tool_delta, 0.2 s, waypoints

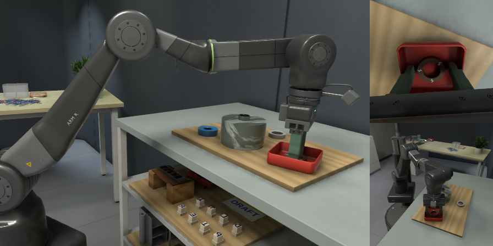R 257 243 629, 0 100 0, -49 0 -87, 61. Base. Camera 1154, 1 27 96, 100 -3 0

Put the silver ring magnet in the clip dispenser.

R499498442500500500500 B500500500
